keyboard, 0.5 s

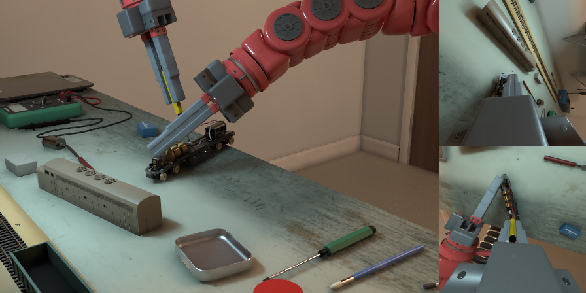R -73 189 800, 27 95 -14, -60 29 75, 10. L -91 240 711, -78 57 -27, -61 -78 11, 0. Camera 1140, -1 32 95, 100 3 0

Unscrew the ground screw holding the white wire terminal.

R> d1 e1 x9
